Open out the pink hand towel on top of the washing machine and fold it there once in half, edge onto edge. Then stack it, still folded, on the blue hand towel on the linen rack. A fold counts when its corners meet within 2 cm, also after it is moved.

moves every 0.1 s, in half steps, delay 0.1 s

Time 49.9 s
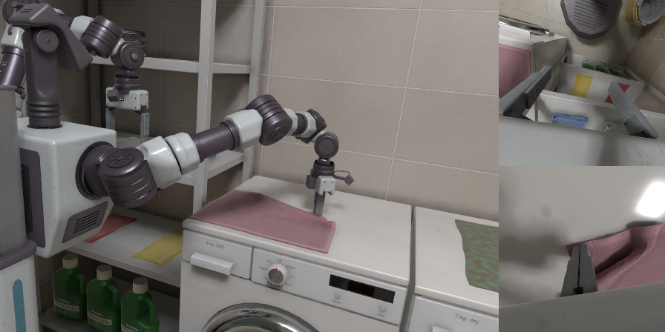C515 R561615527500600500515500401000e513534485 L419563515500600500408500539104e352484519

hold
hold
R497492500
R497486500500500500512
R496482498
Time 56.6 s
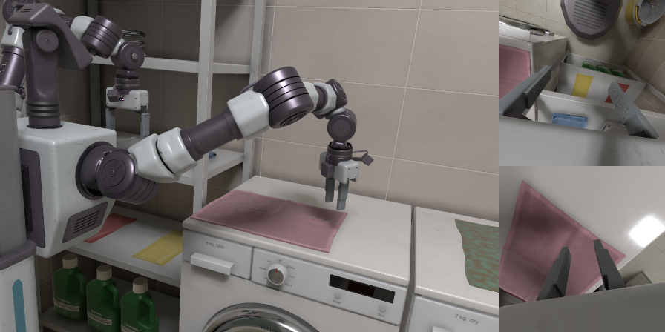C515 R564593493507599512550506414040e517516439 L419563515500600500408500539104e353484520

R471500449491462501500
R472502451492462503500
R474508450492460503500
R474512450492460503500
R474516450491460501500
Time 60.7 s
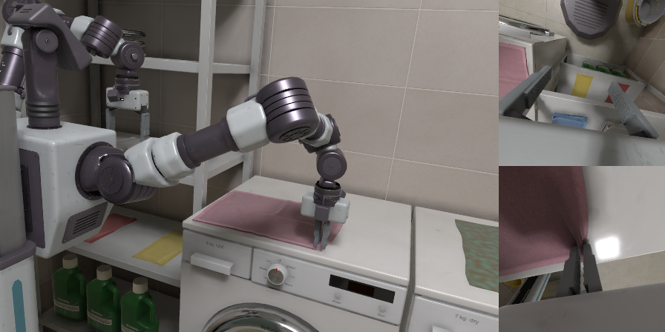C515 R553614472502600501592498462008e517520423 L419563515500600500408500539104e353484519

R458420530507500485500
R445414537507500485500
R436414541508500487500
R426420545507500490500
R420430547507500493500
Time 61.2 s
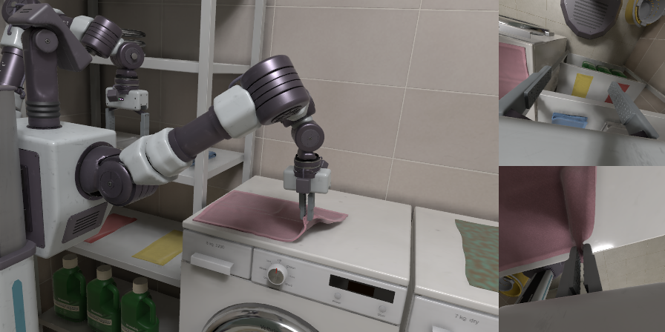C515 R541595480514599507592490461008e509509420 L419563515500600500408500539104e353484519

R414438549505500497500
R406452547
R399466545502500503500
R394484541501498509500
R390498539501498512500e500492534
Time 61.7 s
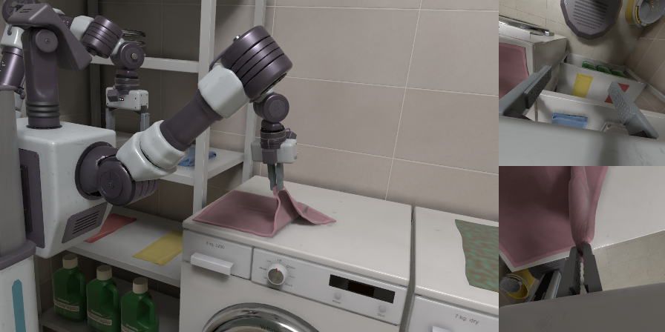C515 R520583492516598510591489461008e501499425 L419563515500600500408500539104e353484519

R390516532498500511500e514504544
R394532527496500512500
R399550520494500512500
R404562517494500512500e523518567
R415564512494500512500e526524567
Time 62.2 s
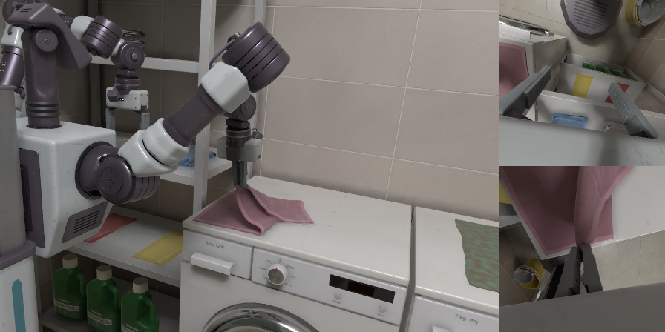C515 R496590499508599507592495462008e503499438 L419563515500600500408500539104e353484519

R430558508495500511500e521522561
R449544504496500508500
R462528502
R478512501500500503500
R490504500
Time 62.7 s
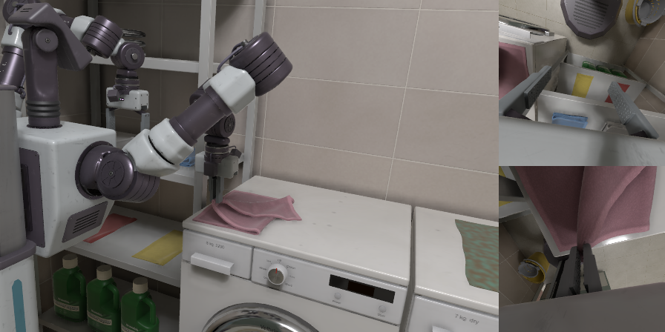C515 R483601500503600503592498462008e505502448 L419563515500600500408500539104e353484520

hold
hold
hold
hold
hold
R494504499498500497500
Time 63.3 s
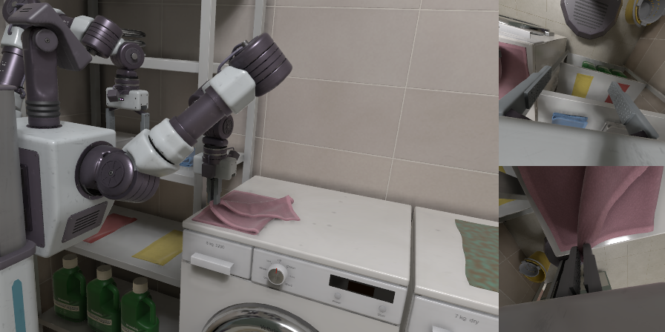C515 R483602501502600503592499462008e505502448 L419563515500600500408500539104e353484520

R493512497495500493500e496502532
R488524496492500486500e491504563
R485532496488500479500e484506588
R482536498487500475500e475510609
R482536498485500476500e491540615
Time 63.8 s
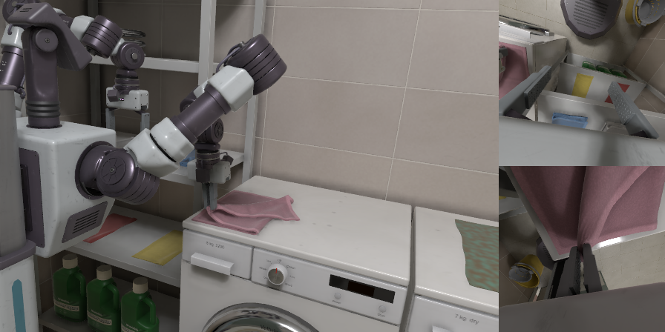C515 R480608500514599496591485462008e502502464 L419563515500600500408500539104e353484519

R485528496490500483500e510562596
R490520497494500487500e519566572
Re513542540
R496500498499500496509
R496492498
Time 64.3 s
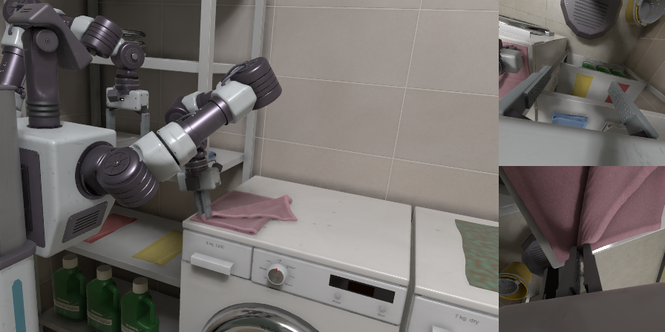C515 R479612500524597491589474463009e504513478 L419563515500600500408500539104e353483519

R494490499500500500520
R496490501
R497490500500500500512
R497492500500500500500
R497492500
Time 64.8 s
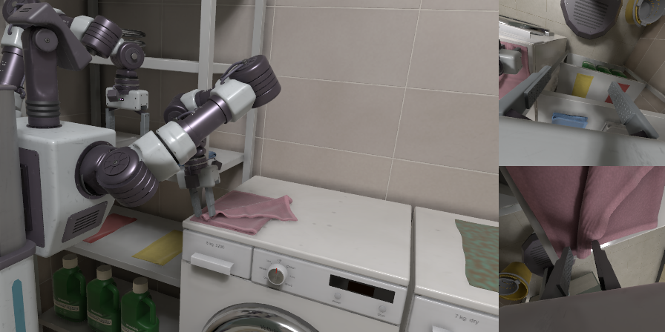C515 R478610500524597491589474463034e504511477 L419563515500600500408500539104e353483520

hold
hold
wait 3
R502488499500502500500e496490488
R507474500501506502500e495476472
R522454504504512502500
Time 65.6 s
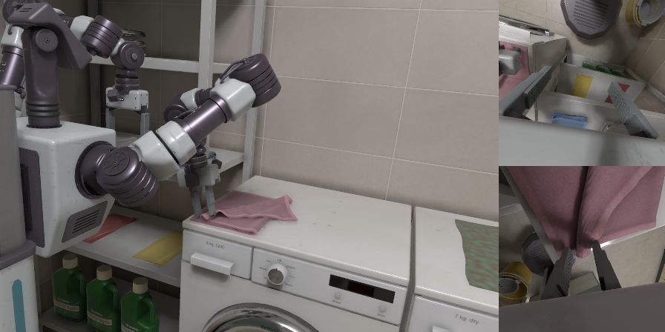C515 R479609500524597490589474462034e503509474 L419563515500600500408500539104e353484519

R539442509505518504504e508474438
R559436514506526505500e508476428
R577436519506530505505e503474429
R589446522507534507500e497478441
R596460525507538507500e501490457
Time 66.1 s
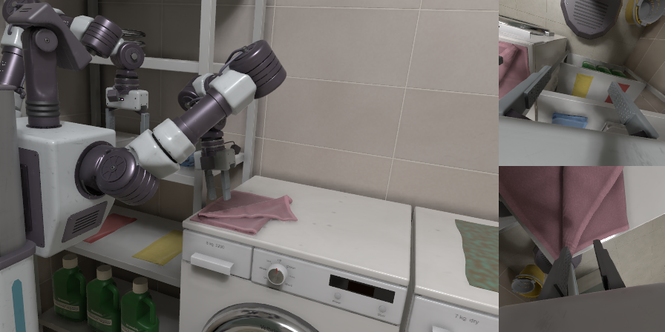C515 R492595503518598491581480446040e504503458 L419563515500600500408500539104e353484520

R599476525509540506500e501496474
R602488526509540506500e509506491
R602496526509540506500
R602504526510540507500
R602516526509540506500
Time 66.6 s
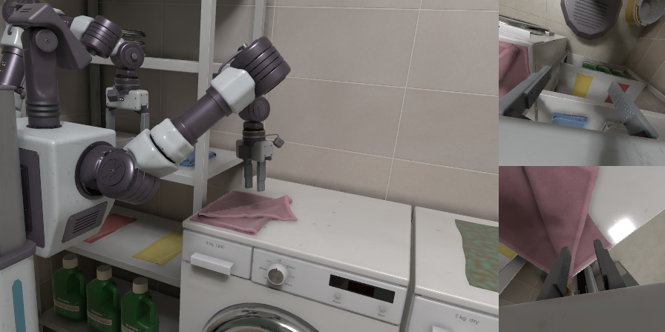C515 R516591509508599493561490421040e507505455 L419563515500600500408500539104e353484519

R599524525509540506500
R591532524509536506500
R577534521508532504500
R556530514505524504500
R537522511503516500500
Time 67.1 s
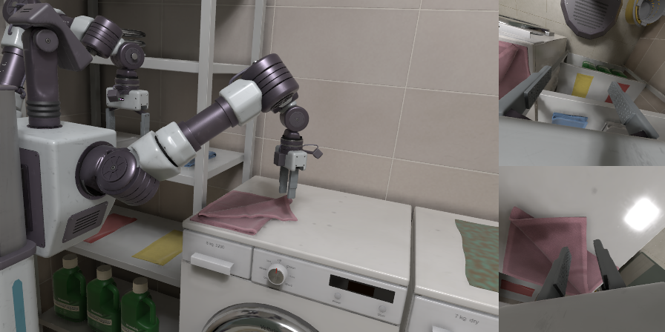C515 R538597515500600499535499406040e512513461 L419563515500600500408500539104e353484519

R516510506502508499500
R504504502
R497498500
hold
hold
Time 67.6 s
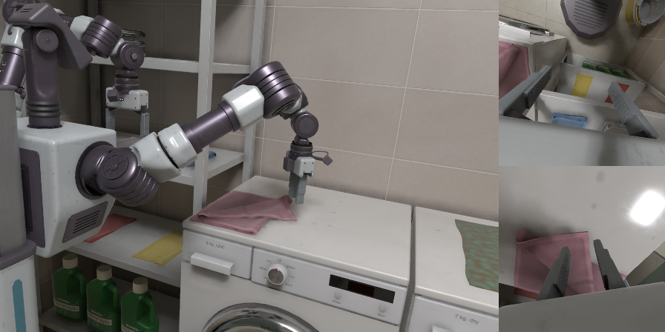C515 R541600516500600500530500405040e513515462 L419563515500600500408500539104e353484520

hold
R496510501500506500500
R492524503500512500500
R490544503500520500500
R490556503500522500500
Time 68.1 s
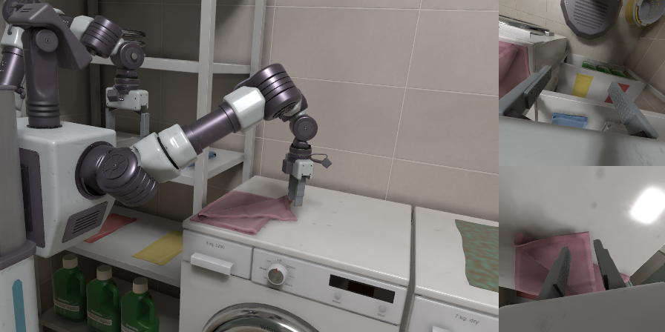C515 R541604517500600500523500403040e514517462 L419563515500600500408500539104e353484519

R491554501500518500500
R494542502
R496526501502504499500
R497516500502502499488
R497508500
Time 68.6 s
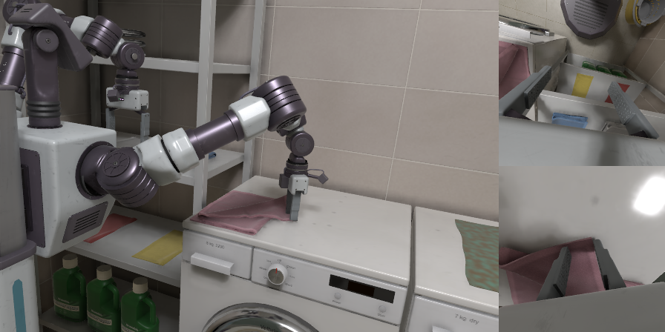C515 R540614517500600500515500401040e517522462 L419563515500600500408500539104e353484520

R497506500500500500490
R497506500500500500490
R499506498500500500490
R498506497500500500490
R498506497500500500490
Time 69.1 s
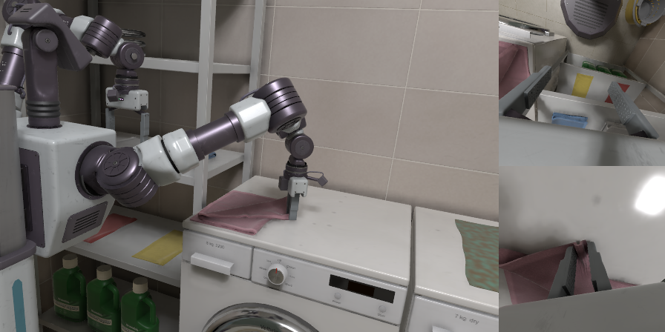C515 R540615517500600501515500401018e518523462 L419563515500600500408500539104e353484520

R498504497500500500491
R498504497500500500493
R498502497500500500495
hold
hold
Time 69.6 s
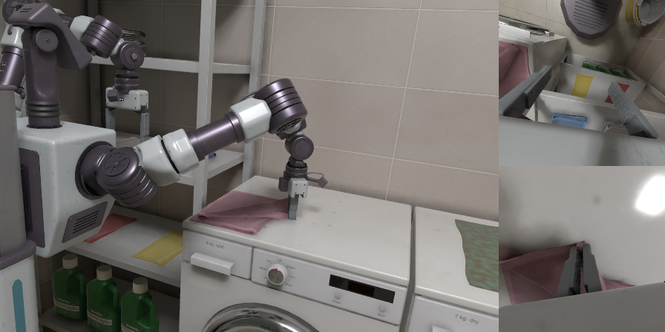C515 R540616517500600501515501401007e518523462 L419563515500600500408500539104e353484520

R494492502500496497500
R490482507504494495500
R486464518509488489500
R481446526513484484500e493478480
R473434534515478480500
R466430539515472480500
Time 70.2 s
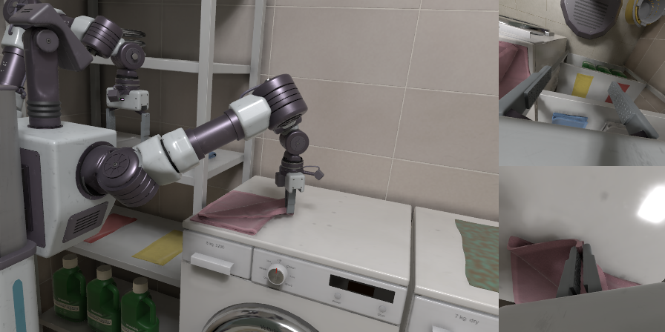C515 R537609521508599507524505403007e516519458 L419563515500600500408500539104e353484520

R463434544512466482500
R462440547507464485500
R459448549504462488500
R456456551503460490500
R452466554504458492500e481486526
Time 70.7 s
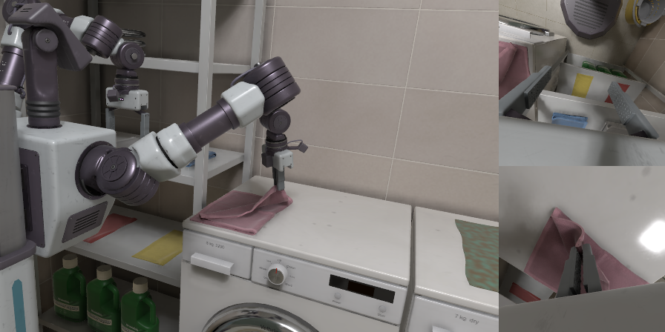C515 R529595532517597518551507414007e510510460 L419563515500600500408500539104e353484520

R451476555504458492500e491502529
R447488560505458494500e496510532
R445502561505458494500
R446518563505458494500
R447532560504458492500e501526546
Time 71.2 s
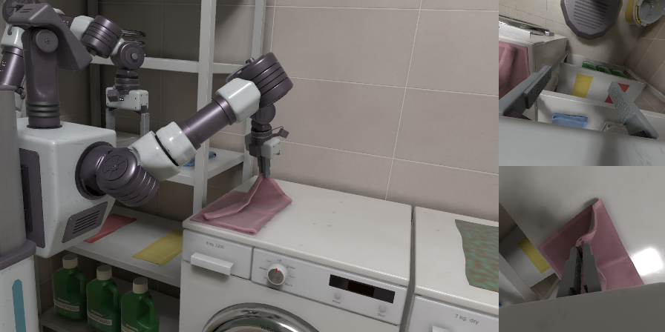C515 R517592546515595527578506437006e508511467 L419563515500600500408500539104e353484519

R454542552501462492500e505534548
R460544543501468492500
R472538530500478493500
R478526518501486494500
R489512508500492497490
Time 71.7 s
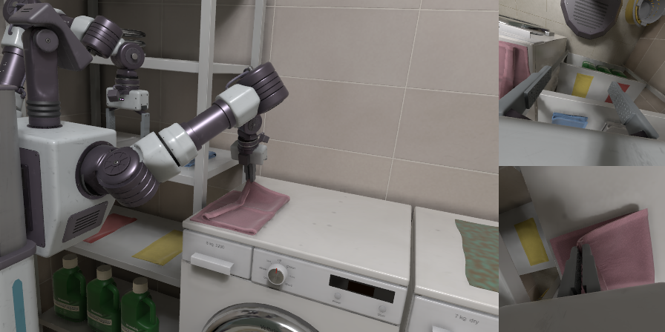C515 R508601557513594531591501459005e507516477 L419563515500600500408500539104e353484519

hold
R497498500
hold
hold
hold
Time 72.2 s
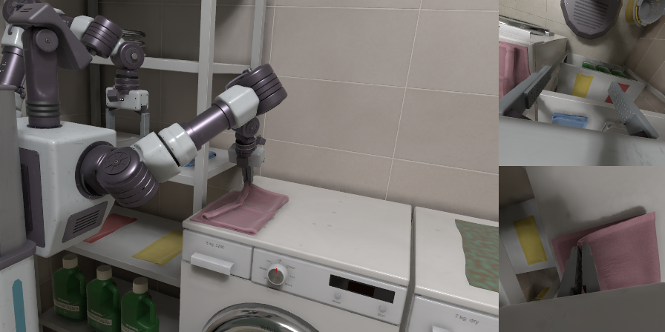C515 R507602558513594532592500462005e507516477 L419563515500600500408500539104e353484519

hold
hold
hold
hold
hold
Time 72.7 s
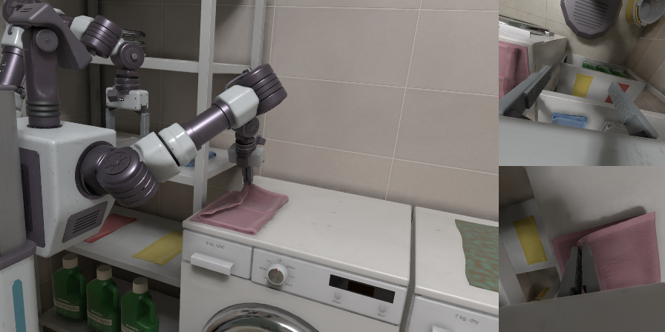C515 R507602558513594532592500462005e507516477 L419563515500600500408500539104e353484519

hold
R494504502
R490510507499500498500
R483520514497500495500e496524535
R478526521495500493500e501546546
R475534523495500493500e508568553
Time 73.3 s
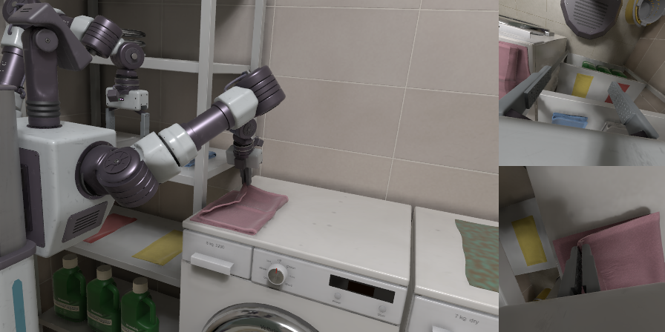C515 R505606560515594530592497461005e507520482 L419563515500600500408500539104e353484519

R476534522495502493500e511582553
R482526516e510574542
R486518508498500497510e506556530
Re502530516
R491498501
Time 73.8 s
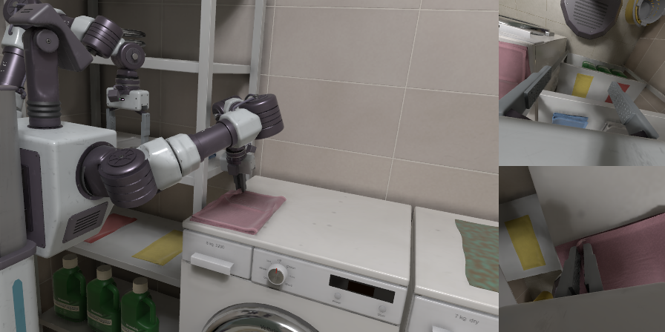C515 R502612564518594528592494461015e509534490 L419563514500600500408500539104e353484519

R493492500500500500500
R493488500500500500513
R491482501e498500504 L494498499
R490476500500500500514
R489462495501502502500
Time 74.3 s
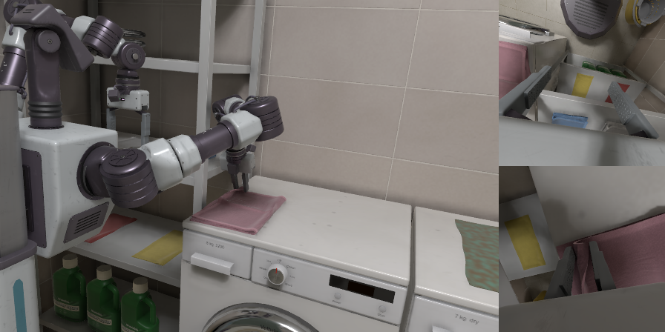C515 R502610564518595527592494461033e509534490 L419563515500600500408500539104e352484519

R493446490502506503500e496464483
R506430481505510507500e497446468
R521426468503514508500e499440454
R550434452501518509500e503440442
R569448446499522508500e500444441
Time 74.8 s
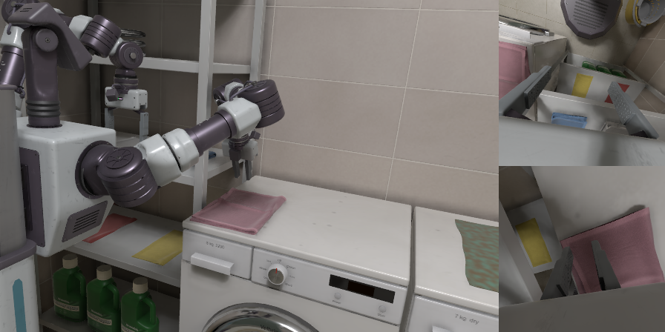C515 R505596559516595528588499453033e509522481 L418563514500600500408500539104e352483519

R578456444497522507500e501454446 L504502502
R569462448497520507500e499464454
R550468460498516504500e497474468
R532476472498512501500e494482482
R514486485 L496498498
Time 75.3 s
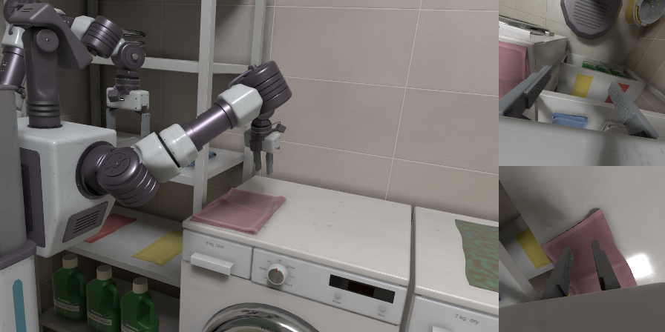C515 R520588548515596524580503440033e509513470 L419563515500600500408500539104e353484520

hold
R499498498500500500500
hold
hold
hold
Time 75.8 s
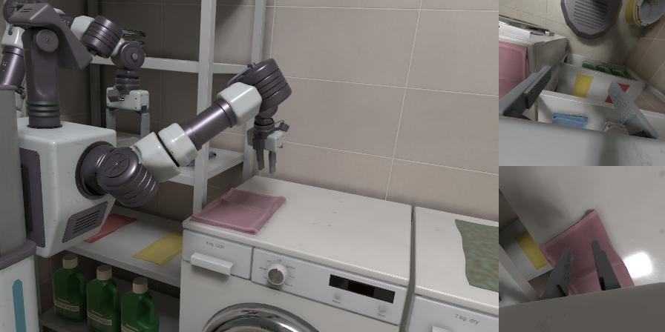C515 R521587547515596524579503439033e509513470 L419563515500600500408500539104e353484519

R497494500 L496494498
R497482500e499486506 L497482500e501484502
R499464498e499468506 L497466500e501466502
R496446498e498452504 L497450500e503452500
R498438497e493448505 L496440498e502450496
R496442498e495450506 L496442498e502452496
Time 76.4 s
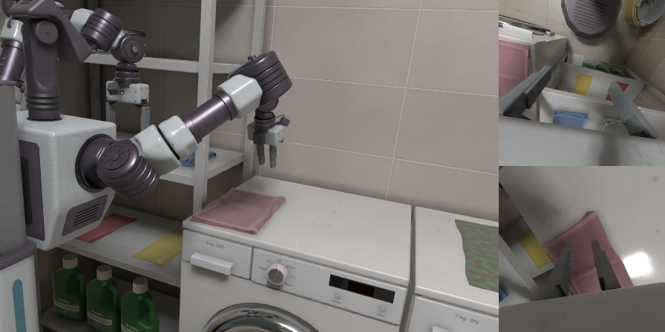C515 R521580547515596524579503439033e508505470 L419556515500600500408500539104e352476519

R497448500e497454507 L496448498e502454499
R497456500e500458507 L497456500e504456502
R497458500e499458506 L497458500e503456505
R496466498e503462505 L499466498e504458509
R498480497e503476505 Le504474509
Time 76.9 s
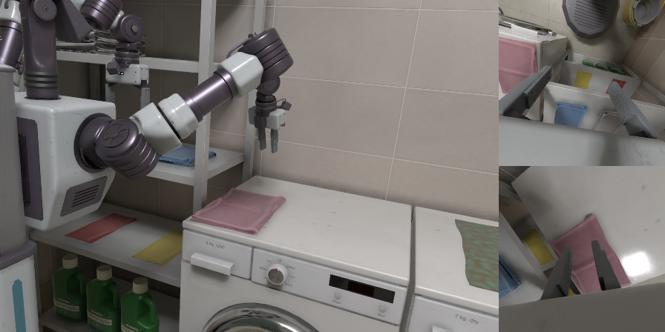C515 R521569547515596524579503439033e508494470 L419544515500600500408500539104e353465519

hold
hold
L497498500
hold
hold
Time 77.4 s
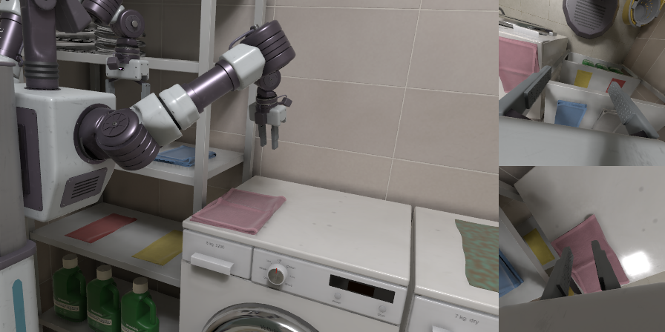C515 R521567547515596524580503439033e509493470 L419543515500600500408500539104e353464519

hold
R501494494500502500500
R509488489502504499500
R518480480502508499500
R526472471503510498500
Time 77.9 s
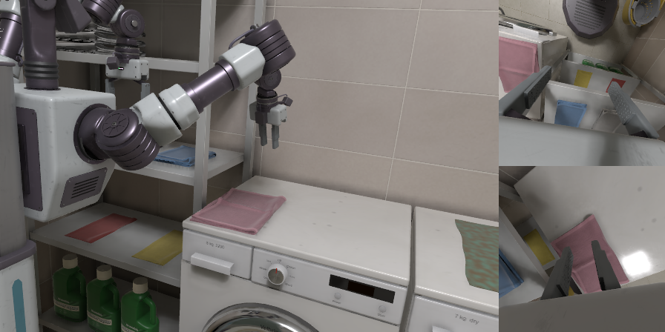C515 R522566546516596524578503438033e509493468 L419543515500600500408500539104e353464519

R534468461505514497500e500482466
R542462453507518495500e501480453
R547460442507522495500e501478446
R550456435508524497500e503484439
R551458424509526499500e503486429
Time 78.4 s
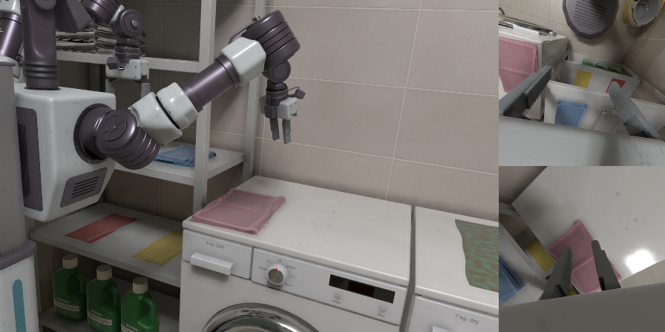C515 R532558536521594526569504428033e510488455 L419543515500600500408500539104e353463519

R551460417510528500500e502490420
R550464408511530502500e501494416
R546470403512532504500e502500410
R541478402515532507500e503508407
R534488402514532510500e503518407
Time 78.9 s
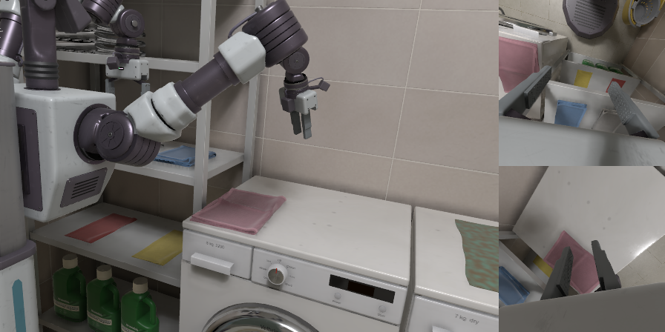C515 R545550515526592529550513414033e511488433 L419543515500600500408500539104e353464520

R526500405515532514500e504528409
R517510410516530516500e505536410
R508520418516528518500e507544414
R498530428516526518500e508554421
R488540442515522521500e509562430
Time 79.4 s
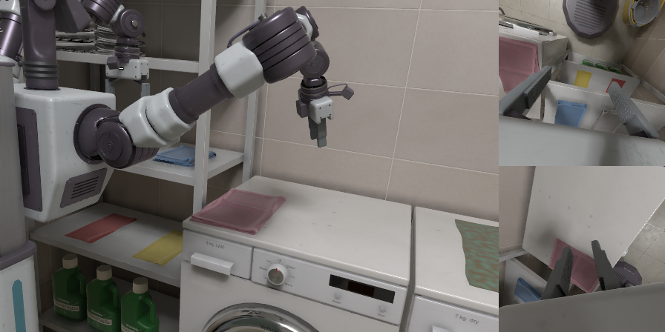C515 R550552494523591535525530408033e512497411 L419543515500600500408500539104e353464520

R479546456516518523500e510568439
R472546471516516526500e514570451
R465548486516512526500e517574461
R457548499515508524500
R451544510513504522500
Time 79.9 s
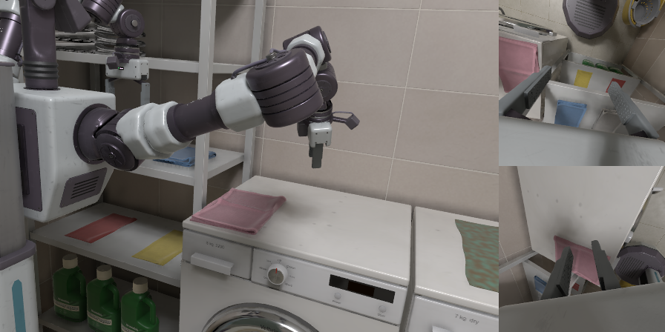C515 R545564486510588546505545411033e515515399 L419543515500600500408500539104e353464520

R448538520511500522500e519568496
R445532527510498520500e522564507
R443528533508496519500e523562515
R442522536507494517500e522554521
R442518539508492514500e520548525
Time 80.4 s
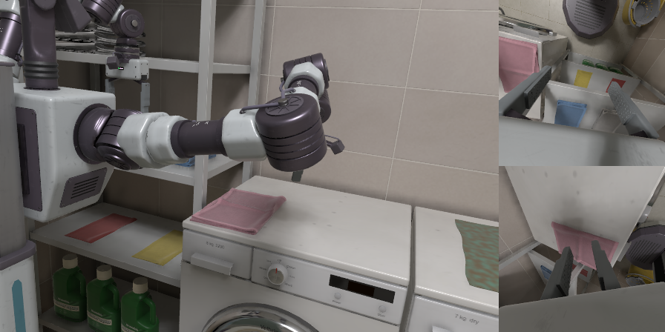C515 R533573492495585553496553415033e519530400 L419543515500600500408500539104e353464520

R443510538506492513500e520542528
R447506535504492509500e519532526
R450502530503492508500e517526527
R455500527503492505500e514520527
R460498523503492505500
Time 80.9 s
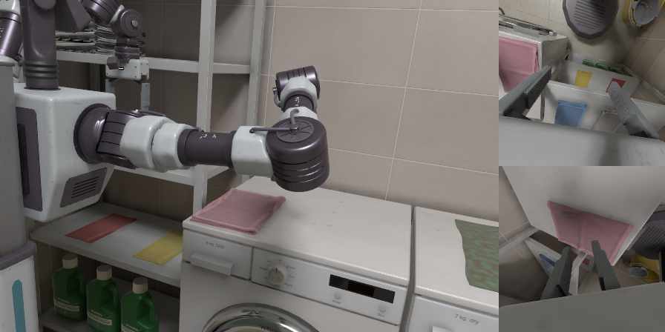C515 R520575501485581556497556417033e523537406 L419543515500600500408500539104e353464520

R466496522502492503500
R470496516
R477496512501496502500
R483496507501496502500
hold
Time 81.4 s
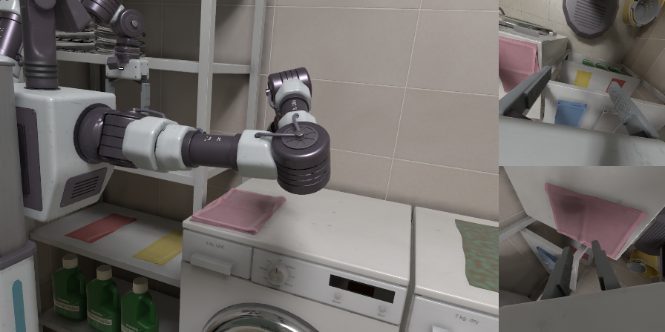C515 R514575505480580556500557418033e525539409 L419543515500600500408500539104e353464520

R494498502
hold
hold
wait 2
R497500502
R494504512498500504500
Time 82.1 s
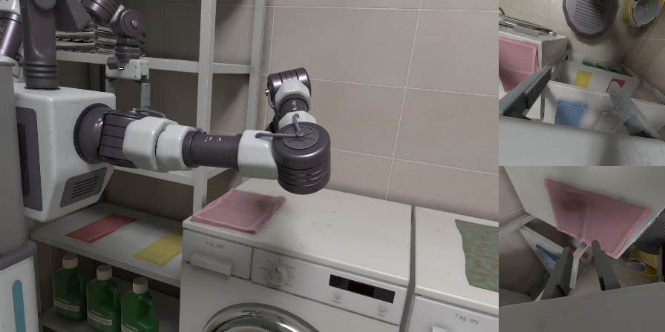C515 R513575506479580556500557418033e525539410 L419543515500600500408500539104e353464520

R487512526495500511500
R481520543493502517500e518512556 Le503500498
R476530559488502521500e519510572
R469534571485502523500e518504590
R462540578479504522500e516502609
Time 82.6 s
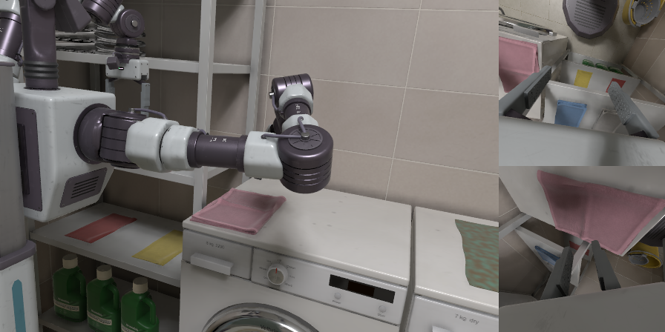C515 R510580515470580551493552415033e529541424 L419543515500600500408500539104e353464519

R459544583474506519500e509494623
R460548585470506514500e501482632
R464548584466508507500e492470641
R472544579464512498500e481462639
R485536572466514490500e469448632
